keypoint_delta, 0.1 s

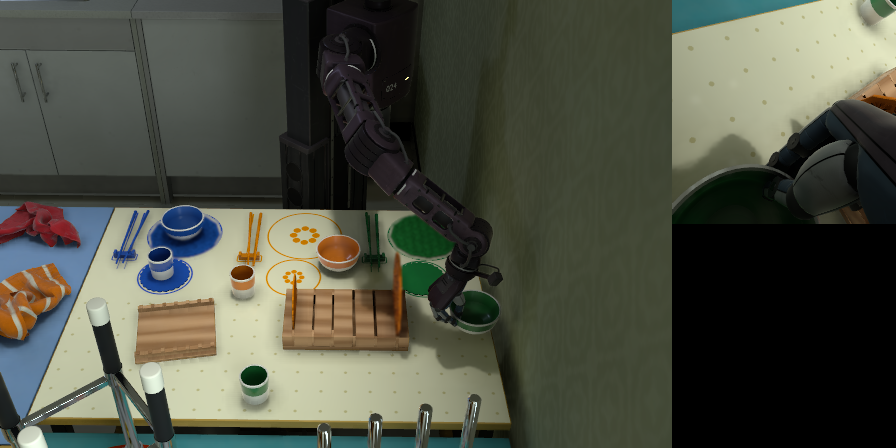R 251 1080 1088, 33 94 12, -88 35 -31, 0, tips 12 32 104, 20 42 105, 5 42 105, -8 34 48, -18 34 43. Base. Camera 1177, 0 61 79, 100 -1 0

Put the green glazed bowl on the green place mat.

R499457506487501521491501513t507539473i493479487m498481487r500500500l500501500 B500500500
